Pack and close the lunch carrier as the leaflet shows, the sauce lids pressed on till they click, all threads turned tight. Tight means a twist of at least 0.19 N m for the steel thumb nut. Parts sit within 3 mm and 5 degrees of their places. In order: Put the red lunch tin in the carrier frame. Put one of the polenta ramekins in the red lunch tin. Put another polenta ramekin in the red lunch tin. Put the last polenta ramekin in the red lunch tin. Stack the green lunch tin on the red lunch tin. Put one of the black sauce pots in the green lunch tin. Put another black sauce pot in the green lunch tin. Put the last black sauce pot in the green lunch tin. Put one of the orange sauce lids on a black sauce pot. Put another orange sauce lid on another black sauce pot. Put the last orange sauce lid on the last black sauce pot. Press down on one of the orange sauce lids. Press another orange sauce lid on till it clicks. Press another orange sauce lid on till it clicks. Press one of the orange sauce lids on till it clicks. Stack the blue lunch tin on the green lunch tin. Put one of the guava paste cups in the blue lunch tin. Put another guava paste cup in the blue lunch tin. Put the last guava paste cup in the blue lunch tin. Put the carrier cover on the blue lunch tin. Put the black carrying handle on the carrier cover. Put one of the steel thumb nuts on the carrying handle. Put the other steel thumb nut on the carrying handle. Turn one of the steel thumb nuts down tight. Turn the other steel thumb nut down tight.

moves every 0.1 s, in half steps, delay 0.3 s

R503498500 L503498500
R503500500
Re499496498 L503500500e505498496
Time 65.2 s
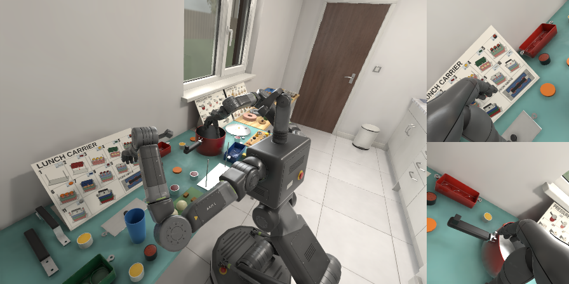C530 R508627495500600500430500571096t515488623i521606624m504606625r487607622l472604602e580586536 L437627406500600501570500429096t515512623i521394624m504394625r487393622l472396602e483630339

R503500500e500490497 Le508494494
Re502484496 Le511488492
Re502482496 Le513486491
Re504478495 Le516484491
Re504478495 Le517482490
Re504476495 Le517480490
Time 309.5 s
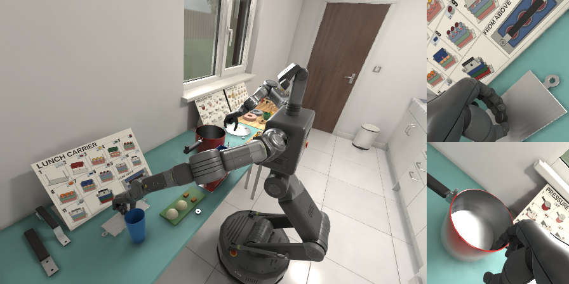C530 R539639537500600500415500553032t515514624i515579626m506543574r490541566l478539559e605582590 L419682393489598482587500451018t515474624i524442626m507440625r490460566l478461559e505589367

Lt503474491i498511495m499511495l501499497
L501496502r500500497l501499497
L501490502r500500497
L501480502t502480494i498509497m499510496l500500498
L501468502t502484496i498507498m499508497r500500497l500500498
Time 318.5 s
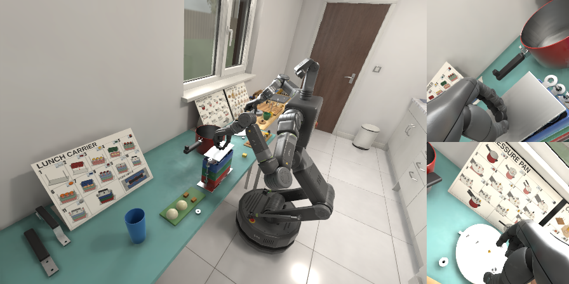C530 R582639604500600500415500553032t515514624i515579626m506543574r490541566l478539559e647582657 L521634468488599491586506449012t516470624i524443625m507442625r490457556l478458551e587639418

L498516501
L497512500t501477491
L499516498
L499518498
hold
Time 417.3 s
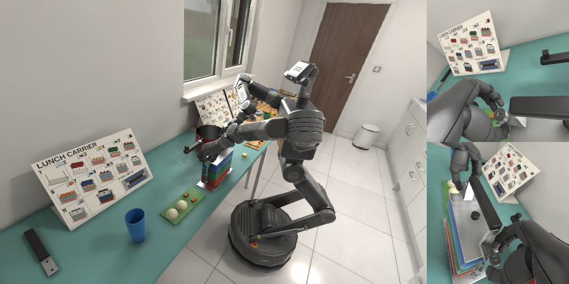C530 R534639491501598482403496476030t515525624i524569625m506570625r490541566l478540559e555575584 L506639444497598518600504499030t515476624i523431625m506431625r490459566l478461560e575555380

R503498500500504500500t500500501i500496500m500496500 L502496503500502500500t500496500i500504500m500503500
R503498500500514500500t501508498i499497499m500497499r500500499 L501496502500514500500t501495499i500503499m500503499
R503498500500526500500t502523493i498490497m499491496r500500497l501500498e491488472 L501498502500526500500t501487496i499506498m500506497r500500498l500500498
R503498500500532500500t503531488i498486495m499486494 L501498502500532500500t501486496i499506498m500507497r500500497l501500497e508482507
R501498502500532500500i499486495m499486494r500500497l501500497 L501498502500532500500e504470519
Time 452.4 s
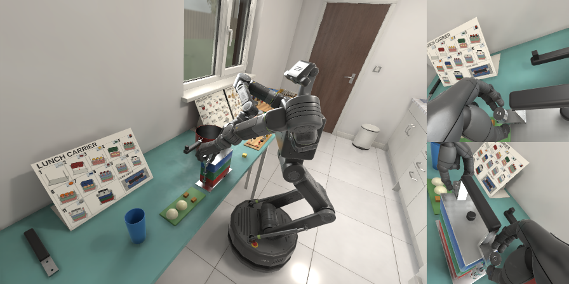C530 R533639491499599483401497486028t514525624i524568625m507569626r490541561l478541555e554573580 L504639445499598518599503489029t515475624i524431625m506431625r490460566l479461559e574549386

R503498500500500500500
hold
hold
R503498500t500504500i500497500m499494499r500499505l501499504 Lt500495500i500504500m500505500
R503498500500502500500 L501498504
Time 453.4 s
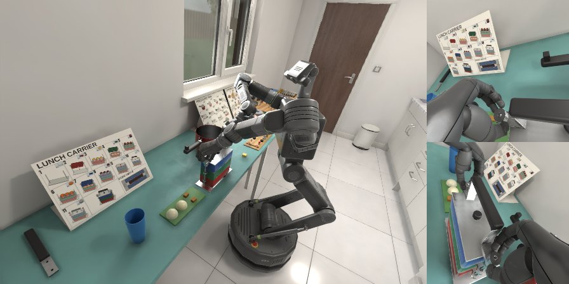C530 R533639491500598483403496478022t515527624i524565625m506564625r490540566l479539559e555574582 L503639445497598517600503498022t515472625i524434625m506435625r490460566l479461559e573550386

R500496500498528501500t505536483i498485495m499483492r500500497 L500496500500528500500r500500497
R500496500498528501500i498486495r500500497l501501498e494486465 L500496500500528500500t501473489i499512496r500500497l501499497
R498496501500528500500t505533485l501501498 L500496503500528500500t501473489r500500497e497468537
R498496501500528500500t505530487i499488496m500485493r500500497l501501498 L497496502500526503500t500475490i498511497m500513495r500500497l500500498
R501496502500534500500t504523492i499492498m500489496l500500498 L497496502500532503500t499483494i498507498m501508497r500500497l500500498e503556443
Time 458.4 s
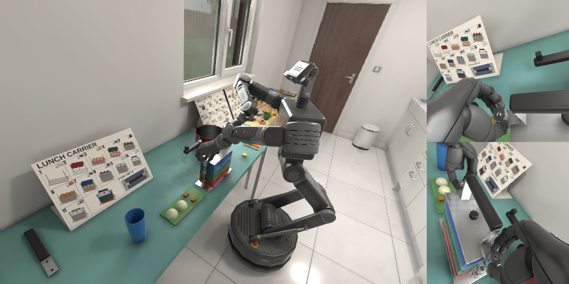C530 R533639490497598483400497495016t515531623i523561624m506563624r490540564l479539557e553574577 L503639445500598518598503480016t516468623i524437625m505438624r490460564l479460557e574561377

R498498501500550500500t504530487i497486495m501484493r500500497l500500498 L498496504498550501500t500479492i497512496m500510496r500500497l501499498
R501498502500548500500t504525490i498490497m501488495l500500498 L501496504500550500500t499485495i498508498m500506498r500500497l500500498
R503498500500548500500t503519494i499493498m499491497r500501497l500500498e493494443 L501498504500550500500t498490497i499506499m500504499l500500498
R503498500500560500500t502513496i500496499m499494498r500501497l500501498 L501498504500560500500t497493498i499504499m500502499r500499497l500500498
R503498500500574500500t502508498i500498499m500495498e488522427 L501498504500574500500t497496499i499503499m501500500l500499498
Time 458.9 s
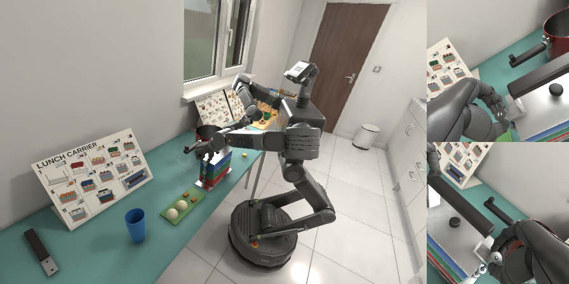C530 R533639490490598485408497539016t515531623i523561624m507563624r490540560l479539554e550572563 L502639445508599515580503440016t517469624i524437625m506439624r491460560l479460554e573569374

R502498499500578500500t502505499i500499500m500497499r500501498 L501498504503578500500t498498499i500501499m501500500l500499499
R502498499500570500500m500496499r500501499l500501499 L501498504503572500500r499499501l500500501
R502498499500556500500t502510497i499496499m500493497r500502499 L501496504501556502500t499495499i500503499m500502499
R503500500500532500500t503515496i499494498m500491496l500501499 L502496503500532500500t499490498i499505499m499504499l500500501
Rm500490496 Lt499487497i499506499m499505498r500499499l500499499
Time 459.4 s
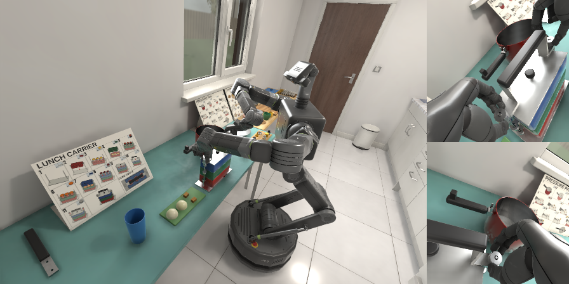C530 R533639490484598493443497582018t514529624i524562625m506564625r490541557l478540552e548575550 L502639445515598510537504407019t515471624i524437625m507437625r491459557l479459552e566578375

Rt503517495i499493498m500489496 Lt500487496r500499498
Rt502511497i499496499m500492497 Lm500505498
Rt501508498i499497499m500494498 Lt500493498i499504499m500503499
R501498502t500502499i500499499m500498499 Lt500498500i500501500m500501500r500500501
R501498504498490501500t500499500i500501500m500501500 L503498500498488501500t500501500i500499500m500499500l500500501
R501498504498454501500t500499500i500501500m500501500 L504500499498452501500t500501500i500498500m500498500
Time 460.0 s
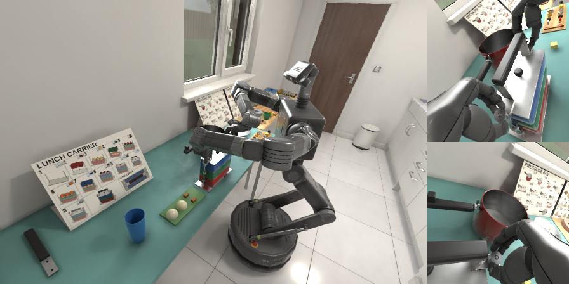C530 R533639490483598497460496591017t515531624i524562625m506564625r490543556l478542551e548577544 L502639445517598507517504402017t515470624i524438625m506438625r490458557l478458552e560579379

R501498504500420500500t500499500i500502500m500502500 L504500499500420500500t500502500i500498500m500498500
R502498506500416500500t500498500i500503500m500503500e510472567 L504496499501418502500t500503500i500498500m500498500
R502498506501426502500t500498500i500503500 L506496501500426500500t500504500i500497500m500497500
R501498504500432500500t500498500 L504496502500432500500t500502500
R500498503500440500500 L502500503500442500500t500501500i500497500m500497500r500501502l500501501
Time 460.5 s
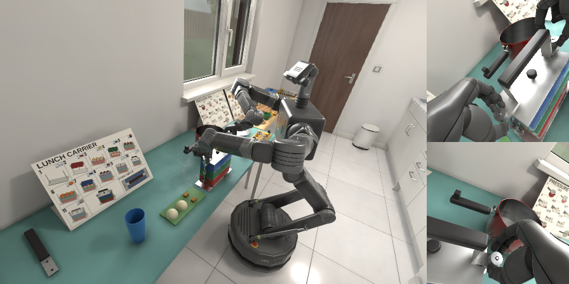C530 R533639490486598489423497564023t515527624i524564624m506566625r490543556l478542551e549573555 L503639445512598513559504419023t515473624i524435626m506435625r490458558l478458553e570576373

R500496503500452500500i500502500m500501500r500499502l501499502 L501496502500452500500r500502504e511420534
R500498503500458500500 L503496500500456500500r500500504l501502503
R501498502498460501500 L504496499500458500500r500500504l501501503e503432545
R502498503498460501500r500500502l500500501 L506498501500460500500e500476517
R501498502500458500500l500500501 L503500500500456500500r500500502l500500502
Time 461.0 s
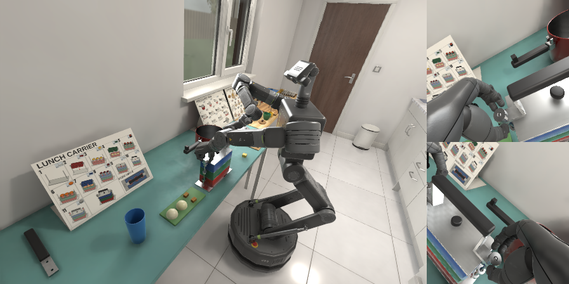C530 R533639491493599484402496522027t515525624i524567625m506568625r490542557l478541552e551572568 L502639445505598517589504455029t514475624i524431626m506431625r490459561l478459554e574562377

R498498501500452500500r500499504l500499502 L502498499500450500500r500500502l500500502
R500500503500458500500i500501500r500499504 L501498502500456500500
R501498504500478500500r500498503 L501494504501476502500r500501501l500500502
Rr500500502l500500502 Lr500501501
hold
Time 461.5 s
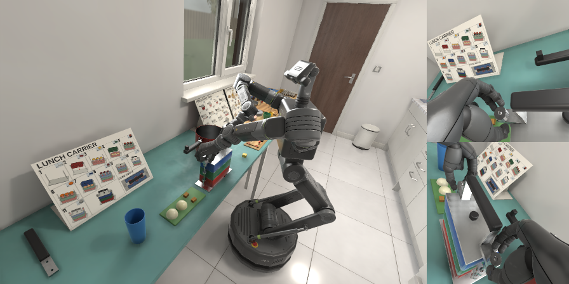C530 R533639491500598483402496482028t515525624i524568625m506569625r490541561l478540554e554574580 L503640445498598518600503493029t514475624i524431626m506431625r490459565l478460558e573555382

R503498500498500501500t500499500r500500502 Ll501501501
R503498500l500500502 L501498502
Ri500500501
Rt500504501i500498501m500495501r500500502l501499503 Lt501496500i500506500m500505500
Ri500497500m500495500
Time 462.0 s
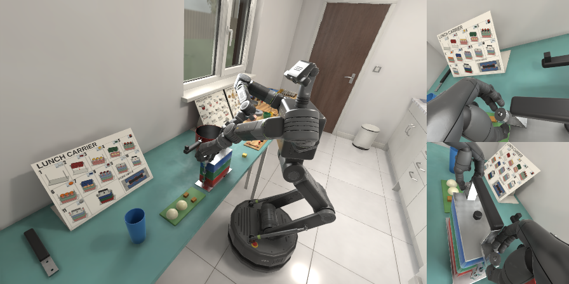C530 R533639491500598482403496476029t515525624i524569625m506569625r490540564l478540556e555575583 L503639445496598518600504500029t514475624i524431626m506431625r490460566l479461560e573555382

R503498500500502500500i500495500 L500498503t500496500
Rt500504499i500498500 Li499503499
R503498500500508500500t501514496i499494499m500495498r500500498l500501498 L502498503499508498500t501486496i498507497m500506497r500500498l500499498
R501498502500520500500t503524491i499490496m499490495r500500497l500500497 L501498502499522498500t503475491i498512495m500511495r500500497l500500497
R501498502500530500500l501500497 L501498502500532500500t502482494i499509497m500508496l501500497
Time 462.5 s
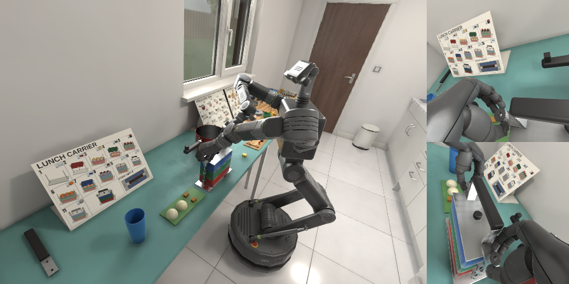C530 R533639491500598482403496477022t515527625i524565625m506564625r490540566l479539560e555575583 L502639445496598518600504499021t515472624i524437626m506436625r490460566l479461560e572555382

R501496502500536500500t503523492i499491497m499489496r500500497l501500497 L501498502500534500500t501483494i499510497m500508497r500500497l501500497e508480511
R500496500500536500500t503525491i498490497m500488496r500500497 L501498502500534500500t501483494r500500497
R500496500498536501500t503527490i498489497m500487495l500500498e491486457 L501496502500534500500t500483495l500500498e502480516
R501496502498538501500t503523492i499491498m500489496r499500497l500500498 L500496503500536503500r500500497l500500498e501514487
R503496500500542500500t502520493i499493498m500491496l500500498 L500498503500542503500
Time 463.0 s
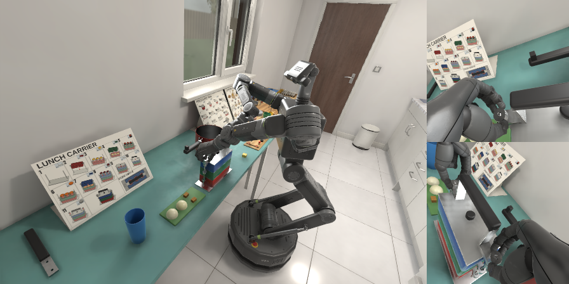C530 R533639491497598483400497499016t515530624i524561624m506562624r491540563l479539556e553574577 L503639445501598518597503477017t516470623i524438625m506437624r490460562l479461556e573553383

R502496499500546500500t502516495i499495498m500493497r500500497l500501498 L500498503500548500500t500484495i499507498m500506498r500499497l500499498
R502496499500548500500t501511497i499498499m500495498r500501497l500501498 L500498500500550500500l500499498
R501496502500550500500t502507499i499499500m500496499 L501498502500550500500t500485496m500504499r500499498
R501498502500560500500t502506499i500499500m500496499l500501499 L501498504500560500500t500486496i498506498l500499499
R503498500500574500500r500501499 L501498504500576500500t500488497r499499499l500499499
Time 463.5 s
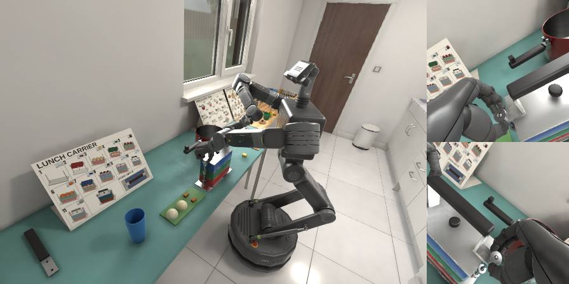C530 R533639490491598485407497535017t514530624i524561625m506563625r490540559l479540553e550572566 L502639445507598516582504443017t515471624i524438625m506438624r490460558l479460553e573563377

R502498499500578500500t502505499i500500499m500497499r500502500l500501500 L498496504501580502500t500490497i499505499m500504499
R502498499500570500500t502504499m500498499l500500501 L499496506501570502500l500499499
R503498500500554500500i500501500r500500502l500500502 L501496504501554502500m500503499r500499499
R504498502500530500500t502506498i500499500m500495498 L501496504500530500500t499491498i499505499
R504498502t502510498i499497500m499492497 Lt499492498i499504499m500502499r500499499
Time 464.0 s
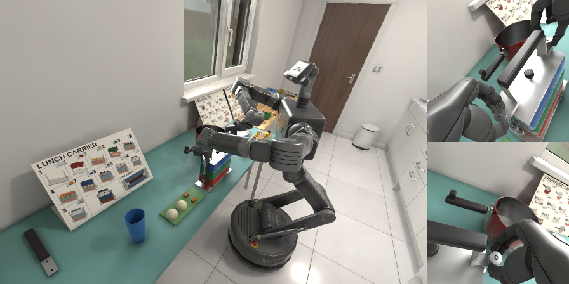C530 R533639490484598493443496582019t514529624i524562625m506564625r490542557l478541552e548574549 L502639445515598510535504406018t516471624i524437625m506437625r490458557l478459551e565577376

Rt501507498m499494497r499501499l501500499 L502496503
Rt500508498m499493497 Lt499493498i499503499m500501499
Rt500505499i500498500m500496499r500500499l500500499 Lt499495499i500502500
R501498502t500501500i500499500m500499500r501499501l500500501 L503498500t500499500i500501500m500501500
R501498504500488500500t500499500i500501500m500501500 L503498500498486501500t500501500i500499500m500499500
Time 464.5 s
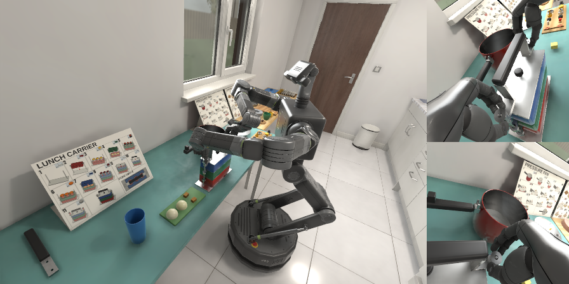C530 R533639490483598496460496591018t516530624i523563625m506564625r490542558l478541553e548576544 L502639445517598507517504402019t515471624i524438626m506437625r490457556l478458551e560578379

R501498504500450500500t500499500i500502500m500502500l500500501 L504498499498448501500t500501500i500499500
R501498504500418500500t500498500i500503500m500503500 L503498498498418501500t500502500i500498500m500498500
R502498506500414500500t500498500i500504500m500503500 L506498498500416500500t500503500i500497500m500497500
R502498506498424501500t499497500m500503500 L506496501500426500500i500496499m500496500
R501498504498432501500 L502498503500432500500e529436509
R500498503500448500500 L502498503501448502500i500497500r500501502l500501501
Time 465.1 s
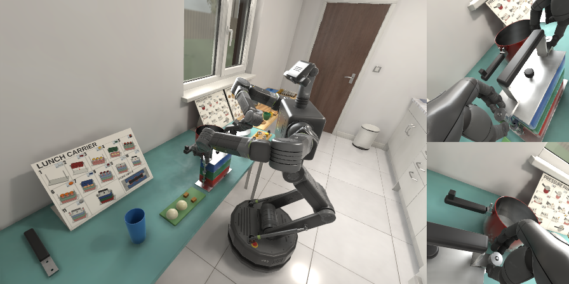C530 R533639490485599491433497574022t516527624i523564625m506566625r491541559l478541553e548574551 L502639445513598511548503413022t515473624i524436626m506436625r490457556l478458551e567576375

R500498503500462500500i500501500m500501500r500500502l501499502 L504496502501462502500m500499500e509430533
R500498500500470500500i500502500r499500503l501499504 L503498500500468500500r500502506l501502505e501422549
R503498500500472500500r499500504 L502498499499470498500r500501504l501501503
R501498502498472501500r499500503l500499504 L503496500499472498500l501501506e495422568
R501496504498472501500r500500502 L504496502500472500500r500500502e497442557
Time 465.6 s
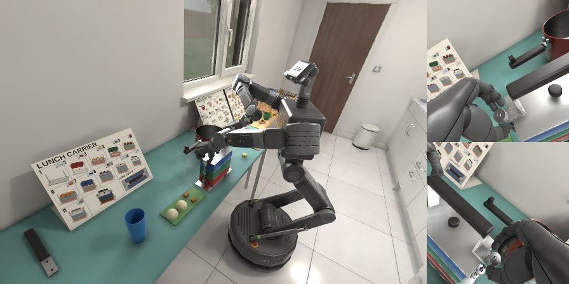C530 R533639491493598484403497524028t516525624i523567625m506569625r491541560l478540554e551573569 L502639445504598517588504452029t515476624i524431626m506432625r490458558l478459552e574557380

R502498503500472500500r500500502l500500502 L504498502500472500500r500500502l500501504
R501498502500468500500 L504500502500468500500r500500502l500500502
R500498500500458500500 L503498500500458500500r500500502
R500498500500458500500r500499501 L502496499501456502500r500500502
R501498504500476500500 L501496502501474502500r500500502
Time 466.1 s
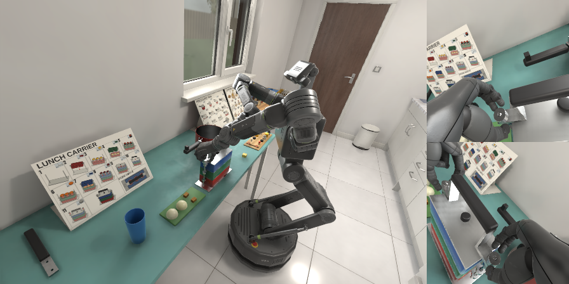C530 R533639491496598483400496501029t516524624i523569625m506569625r490541564l478539559e553574576 L503639445501598517596504473030t515476624i524431626m506431625r490459562l479461558e573546390

Rr500499501
hold
hold
hold
R503498500t499502500i500499500m500498500 L501496504t500499500i500503500m500501501
